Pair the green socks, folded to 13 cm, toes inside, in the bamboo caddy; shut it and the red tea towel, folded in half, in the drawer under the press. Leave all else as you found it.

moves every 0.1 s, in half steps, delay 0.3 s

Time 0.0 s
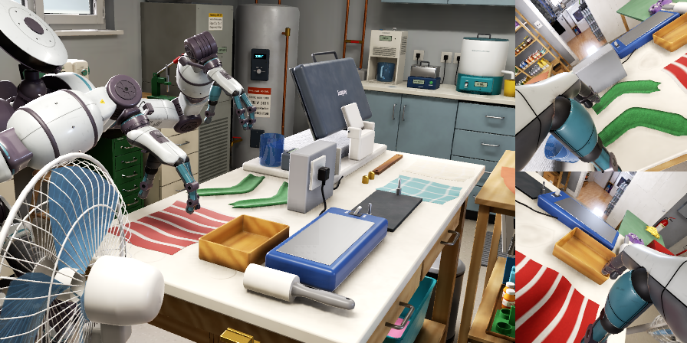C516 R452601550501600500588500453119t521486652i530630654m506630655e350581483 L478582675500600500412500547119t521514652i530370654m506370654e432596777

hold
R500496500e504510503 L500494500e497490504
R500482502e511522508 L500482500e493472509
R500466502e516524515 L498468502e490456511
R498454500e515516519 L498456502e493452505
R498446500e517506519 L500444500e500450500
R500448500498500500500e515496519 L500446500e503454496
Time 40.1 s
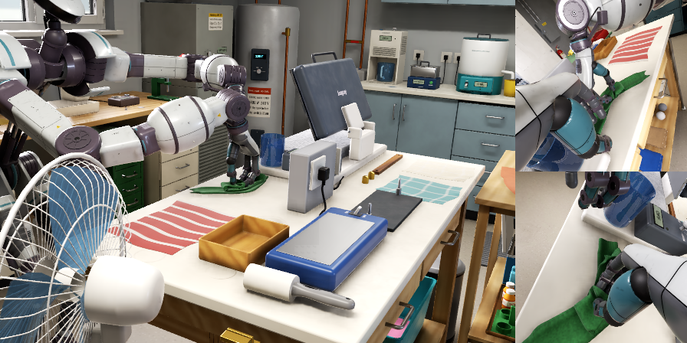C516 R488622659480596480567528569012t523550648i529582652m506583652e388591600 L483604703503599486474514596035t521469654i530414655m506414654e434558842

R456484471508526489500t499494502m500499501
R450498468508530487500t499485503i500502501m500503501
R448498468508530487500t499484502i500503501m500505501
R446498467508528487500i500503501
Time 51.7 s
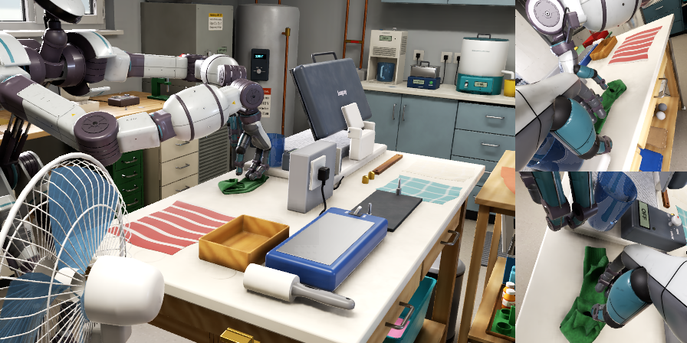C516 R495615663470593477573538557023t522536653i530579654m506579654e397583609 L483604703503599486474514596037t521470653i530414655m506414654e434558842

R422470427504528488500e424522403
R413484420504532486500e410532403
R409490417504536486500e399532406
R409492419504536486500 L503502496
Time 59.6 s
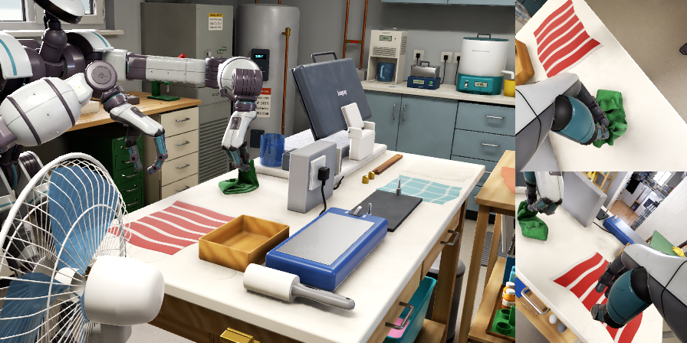C516 R429598603500600500597500475023t522536653i530579654m506579654e313589555 L492611660531588536544453576000t520451654i529434655m506435655e466554769

L475520480524526491500
L476524482522526491500
L480526485520524491500
L485526490517518493500
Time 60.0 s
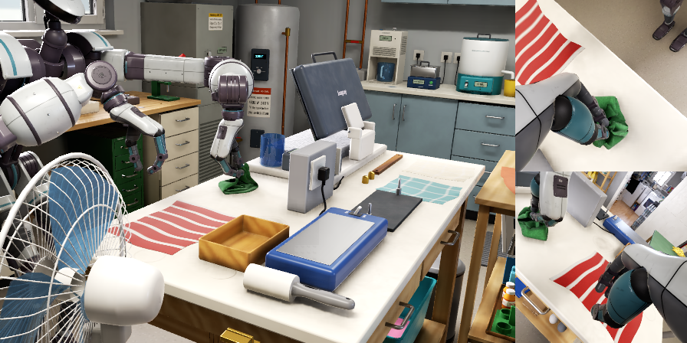C516 R429598603500600500597500475023t522536653i530579654m506579654e313589555 L488613657543580542553440560000t520451654i529434655m506435655e467552757

L491522493513512496500
L496512497506508499500
hold
L500500500500500500500
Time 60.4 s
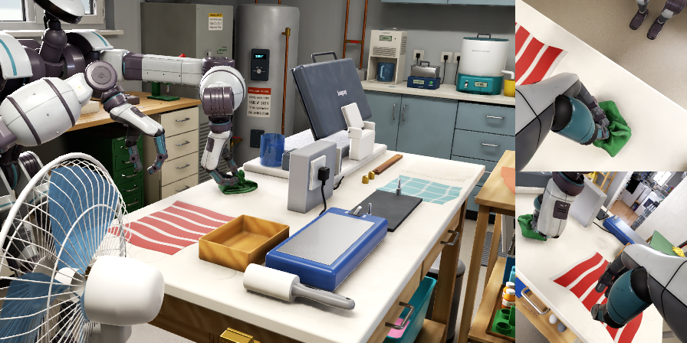C516 R429598603500600500597500475023t522536653i530579654m506579654e313589555 L484619654556569545557428539000t520451654i529434655m506435655e466552747

L500500500
L498500498
L491500491e499492494
L482498483
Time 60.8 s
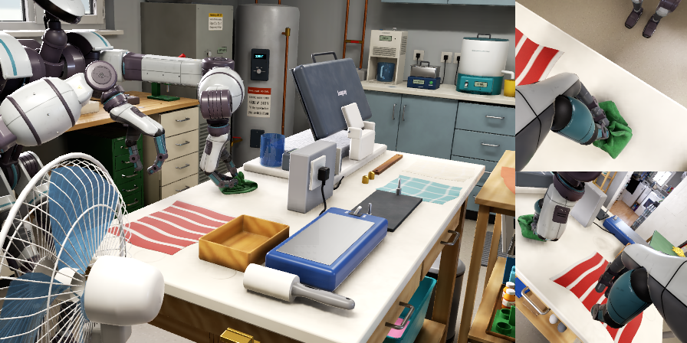C516 R429598603500600500597500475023t522536653i530579654m506579654e313589555 L484619653557568545558427537000t520451654i529434655m506435655e466552745

L479500479
L481502479
L490504488
L497502495
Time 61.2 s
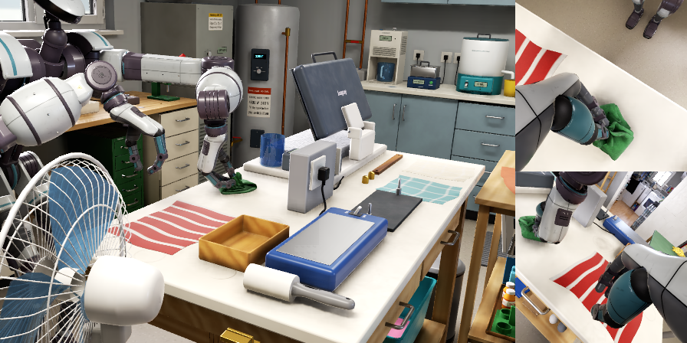C516 R429598603500600500597500475023t522536653i530579654m506579654e313589555 L482619652557568545558427537000t520451654i529434655m506435655e466551744

hold
hold
hold
hold
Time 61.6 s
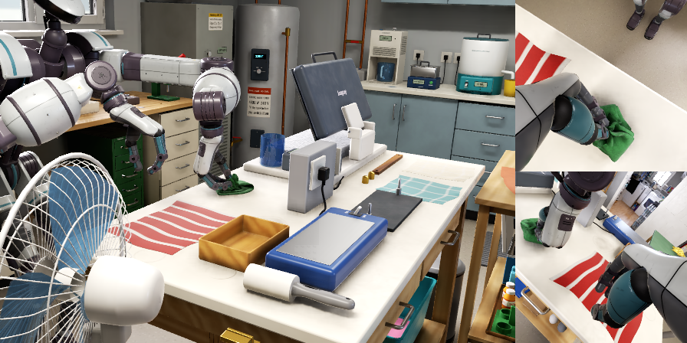C516 R429598603500600500597500475023t522536653i530579654m506579654e313589555 L480620649557568545558427537000t520451654i529434655m506435655e465552741

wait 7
L500488500
L498476498
L489476492
L482488487
L480498485
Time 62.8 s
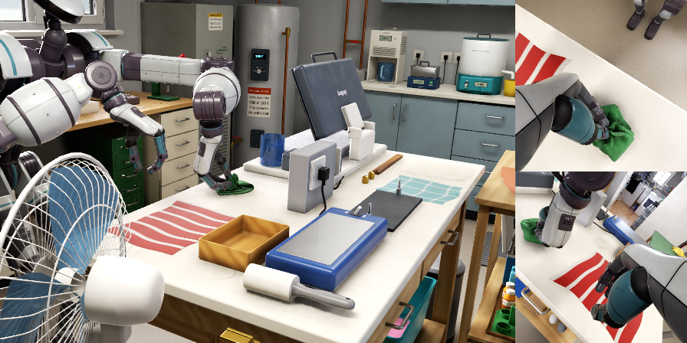C516 R429598603500600500597500475023t522536653i530579654m506579654e313589555 L480619649557568545558427537000t520451654i529434655m506435655e465552741

L484506485
L489514490
L495518495
L498514500
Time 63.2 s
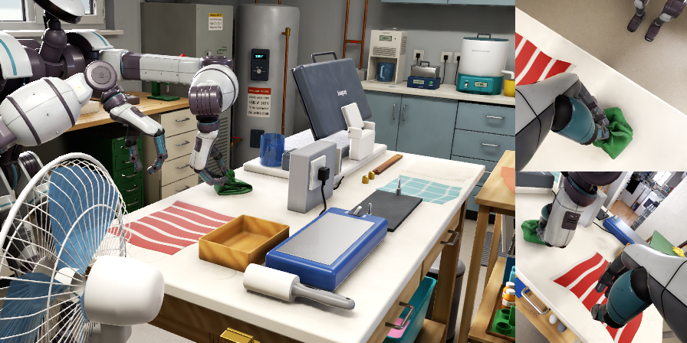C516 R429598603500600500597500475023t522536653i530579654m506579654e313589555 L477616647557568545558427537000t520451654i529434655m506435655e465551739

hold
hold
hold
Rt500496500i500504500m500505500 Lt504470488i500519492m500508496
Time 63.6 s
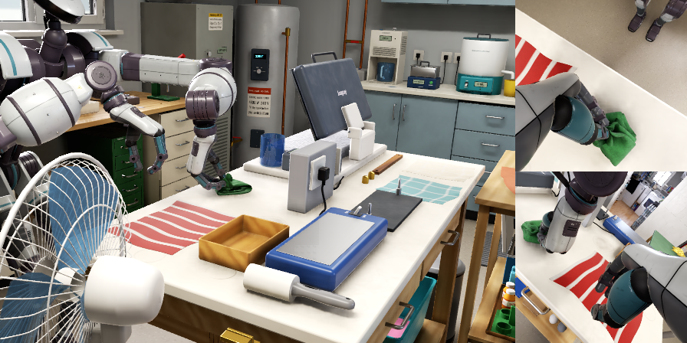C516 R429598603500600500597500475023t522536653i530579654m506579654e313589555 L475619645557568545558427537000t520451654i529434655m506435655e465553737

Rt500492500i500508500m500508500 Lt502488494i501504497m500497498
Rt500489500i500511500m500511500 Lt501510499i501486501m500487500
Rt500489500i500511500m500511500 Lt501517499i501483499m500481500
Rt500489500i500511500m500511500 Lt500520500i500482500m500482501
Rt500489500i500511500m500511500 Lt500512500i500491499m500491500
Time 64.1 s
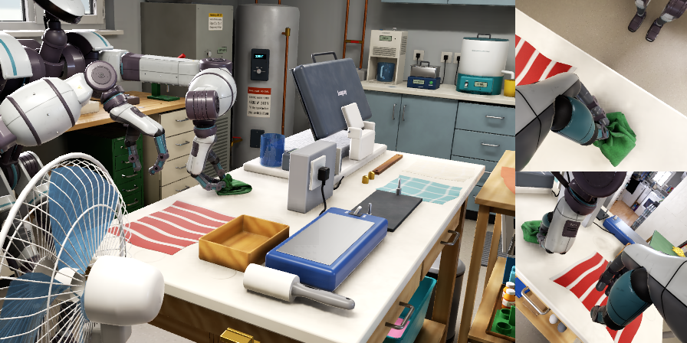C516 R429598603500600500597500475033t521531653i530585654m506585654e313589555 L475619645557568545558427537000t521451654i530432655m506433654e465553737

Rt500488500i500511500m500511500 Lt500504500i500497500m500498500
Rt500488500i500511500m500511500 Li500501500
Rt500488500i500511500m500511500 Lt500499500m500501500
Rt500489500i500511500m500512500
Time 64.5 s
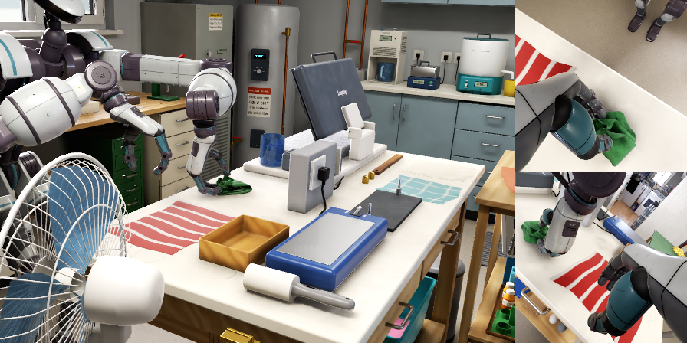C516 R429598603500600500597500475057t521520653i530597655m506597654e313589555 L475619645557568545558427537034t521469653i530415655m506414655e465553738

Rt500491500i500509500m500509500
Ri500505500
hold
hold
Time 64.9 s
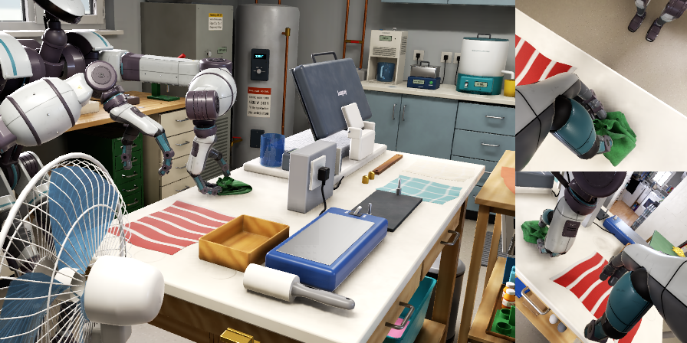C516 R429598603500600500597500475086t521505653i530611655m506611654e313589555 L475619645557568545558427537033t521469653i530416655m506415654e465553738

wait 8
L493496495
L478492485e496490483
L469482479495500503500
L470468481491502509500
L481458491485502518500
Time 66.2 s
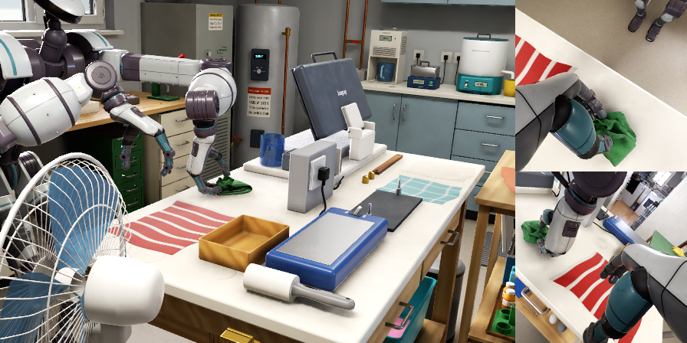C516 R429598603500600500597500475096t521499653i530616655m506616654e313589555 L475619645557568545558427537033t521468653i530416655m506415654e465553737

L496452499480502525500
L507450507477502529500
L508450511475502529500
L509454518474496526500e508504566
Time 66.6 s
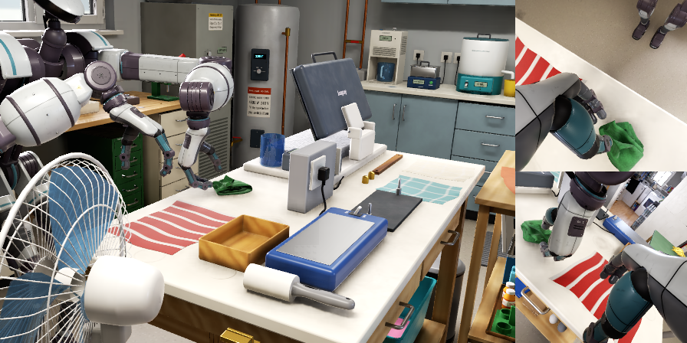C516 R429598603500600500597500475096t521499653i530616655m506616654e313589555 L469614641555573542561431540032t521468653i530416655m506415654e465551737

L509460532474490524500e507510574
L511470548477482519500e504516590
L510486564482474513500e500516605
L509498574487468508500
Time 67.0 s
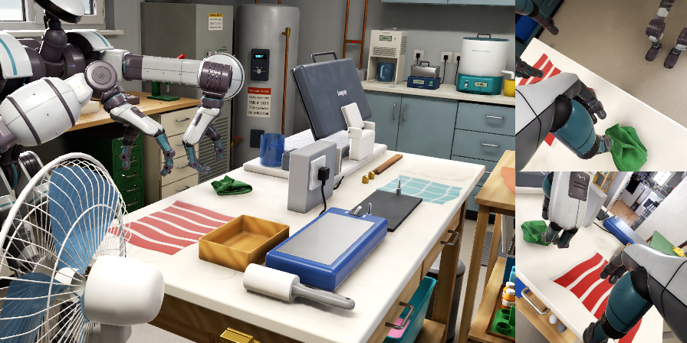C516 R429598603500600500597500475096t521499653i530616655m506616654e313589555 L469604642539588527573453549032t521468653i530416655m506416654e466552749

L508502578487466506500
L508504578487464504500
L508506578489464504500
L506506578489464504500
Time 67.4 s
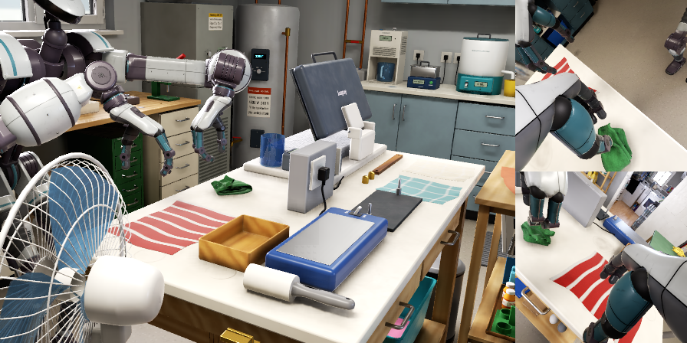C516 R429598603500600500597500475096t521499653i530616655m506616654e313589555 L470600654524596517567471568032t521468653i530416655m506416654e466555769

L506504578489464504500e467504610
L506506580489466504500e464496606
L506504578490466502500
L506508578490466502500
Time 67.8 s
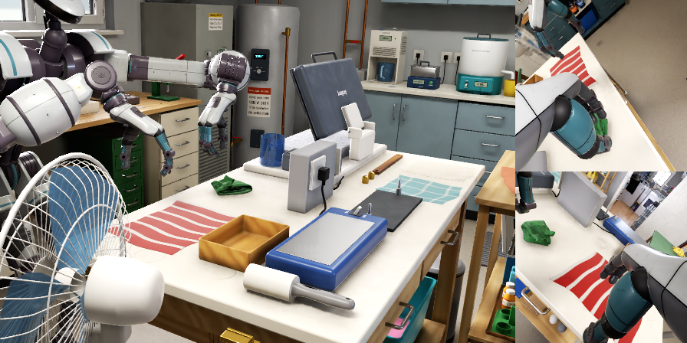C516 R429598603500600500597500475096t521499653i530616655m506616654e313589555 L471601668518597515550478584032t521468653i530416655m506416654e462559793

L508504578487466504500
R509502509500504500500 L506506580489464504500
R522506526500512500500 L506506580489464504500
R539512547500520500500 L506506578490466502500
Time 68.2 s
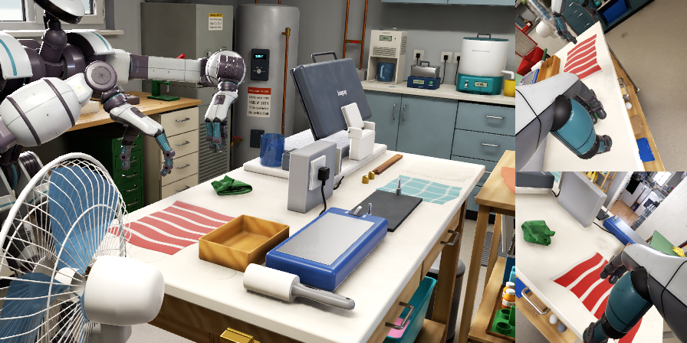C516 R429598603500600500597500475096t521499653i530616655m506616654e313589555 L472602686512599510524487596032t521468653i530416655m506416654e453558815

R557518565498528500500 L508506578488466502500
R567518577498534500500e626526548 L506506578487466504500
R570518582498536500500e633522559 L506506580489464504500
R570518582498536500500e630514564 L506504578490466502500
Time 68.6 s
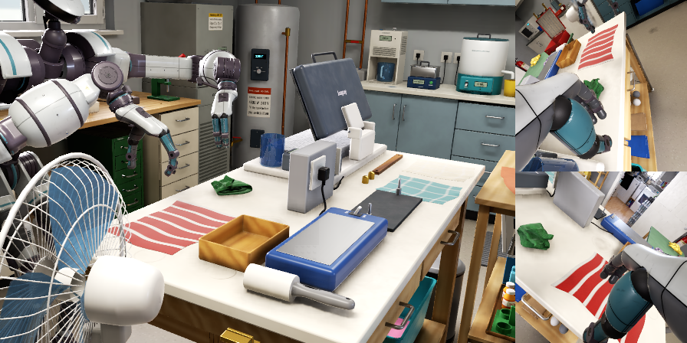C516 R433599608500600501594500467096t521499653i530616655m506616654e321592557 L473603703508600504499496600032t521468653i530416655m506416654e440558835

R570520584496536499500e623482555 L505504576490468502500
R568518581496536499500e615446542 L502506565490472502500
R567516579498534500500e609428539 L502504551491478503500
R558516568498528500500e591434538 L501504531496486501500
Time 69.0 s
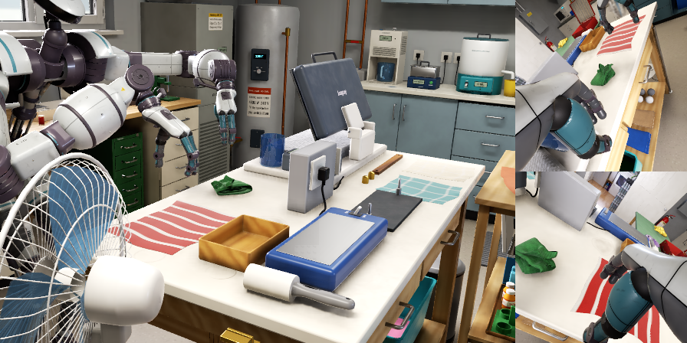C516 R447603624501600501583500444096t521499653i530616655m506616654e347597569 L474604719505600497473504596032t521468653i530416655m506416654e424554852

R545512549498522498500e568446533 L502500512
R526506528500514498500e539464520
R510504512e517484509
hold
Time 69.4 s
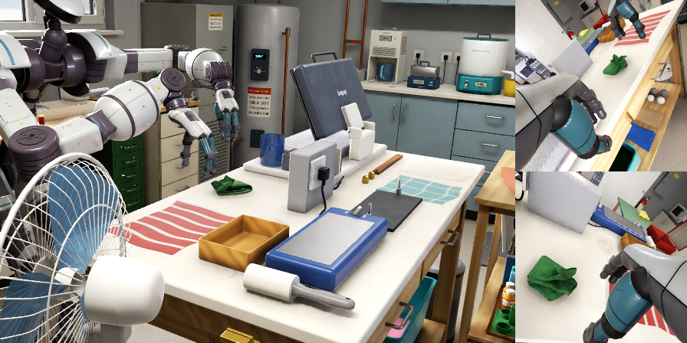C516 R460606639500600499569499427096t521499653i530616655m506616654e370585578 L475605729504600492458509591032t521468653i530416655m506416654e413550860

hold
hold
R500500500
hold
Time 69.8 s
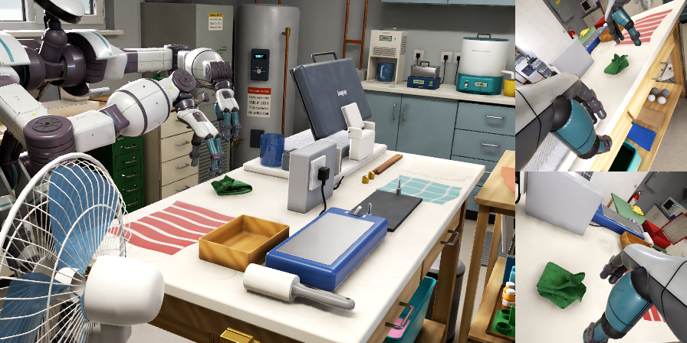C516 R465608644501600499562499422096t521499653i530616655m506616654e375580581 L475605730504600492457509590032t521468653i530416655m506416654e413550860

L502500500
hold
hold
hold
R521502507t500497500i500503500m500503500e515480506 L502514516496494497500
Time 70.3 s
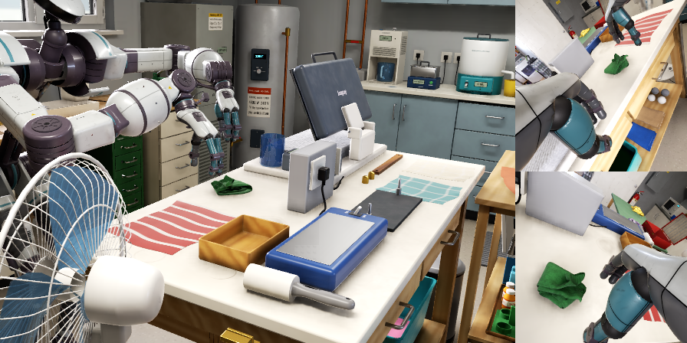C516 R465608644501600499562499422096t521499653i530616655m506616654e375580581 L475605730504600492457509590032t521468653i530416655m506416654e413550861

R542502517t500496500i500504500m500504500e532456515 L505528535493486493500
R555502523e541440521 L509544558487480490500
R557504525e540452526 L511556571484476487500
R553512522e534480529 L513562577482474485500
R544522517e526502528 L513560575482474485500
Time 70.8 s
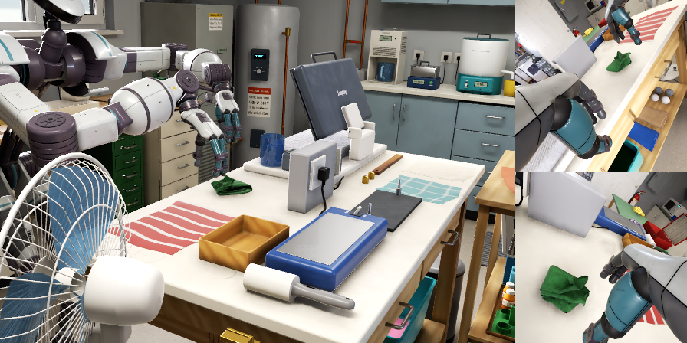C516 R469608646501600499563499422101t521497653i530619655m506618654e378576582 L476608733507599490453512588032t521468653i530416655m506416654e408548863

R527530508 L510554564486476488500
R512532502 L508546554487480490500
R504530501 L507542548487482490500
R500528500 L506540541490484488500
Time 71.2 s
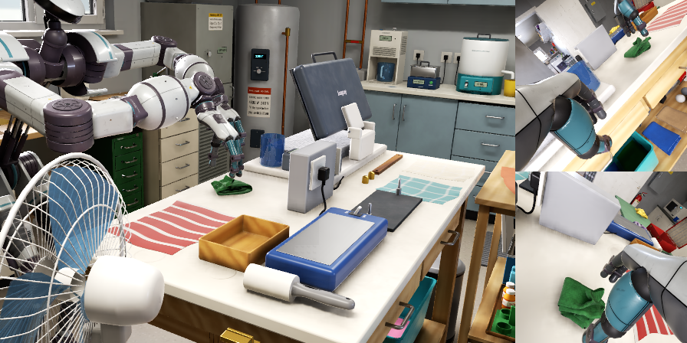C516 R479610650500600499562499422104t521495653i530620655m506620654e385570588 L479618746517597481442525577032t521468653i530416655m506416654e394543870

R498524502 L505538533492488489500
R500522500 L505538531492488489500e468548511
R500520500e500506502 L506538529491488491500e466550509
R500516500e500504502 L507536523491490491500e467556507
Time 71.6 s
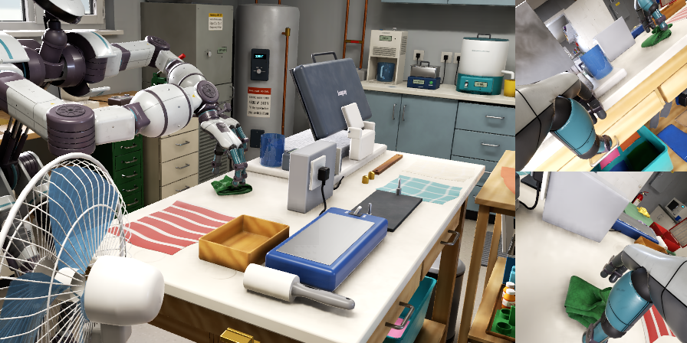C516 R482617651501600499563499422104t521495653i530620655m506620654e386574589 L481629757529592475433538564032t521468653i530416655m506416654e385546874

R500512500e500502500 L507536521492490489500e463562502
R500512500 L505536519492490489500e463568502
R500512500 L503536519492490489500e460570500
R500512500 L504534515491490491500e472550500
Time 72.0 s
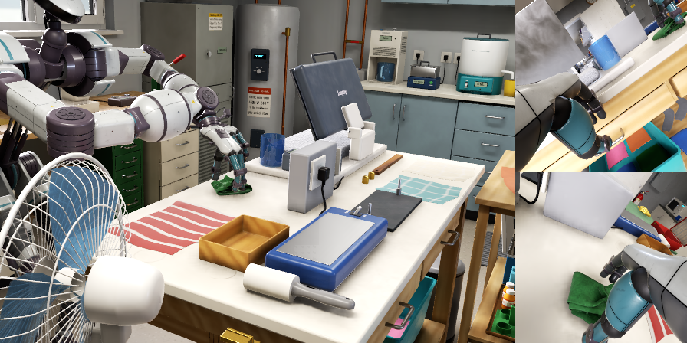C516 R481621651501600499562499422104t521495653i530620655m506620654e385576589 L482635763536589472431545556032t521468653i530416655m506416654e378557876

R500510500 L504534513493492491500e503514496
R500512500 L506532513495492491500e533474497
R500512500 L507530509494494489500e558452493
R500512500 L505530507494494489500e564452490
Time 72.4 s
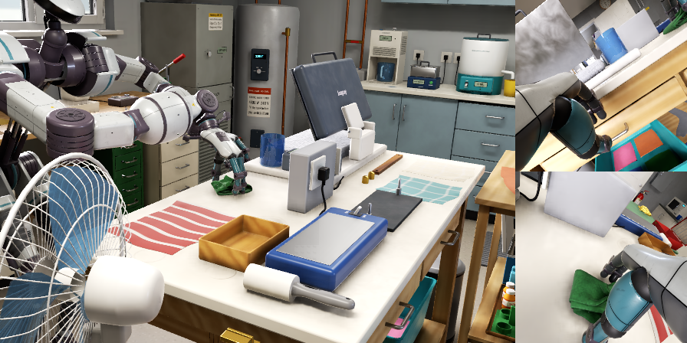C516 R482623651501600499562499422104t521495653i530620655m506620654e385576589 L484643766545584470431554548032t521468653i530416655m506416654e371569876

R500506500 L503530507494494489500e567460484
L505532509494494489500e572466479
L503524505495496493500e555476482
R500506498 L502514500498498498500
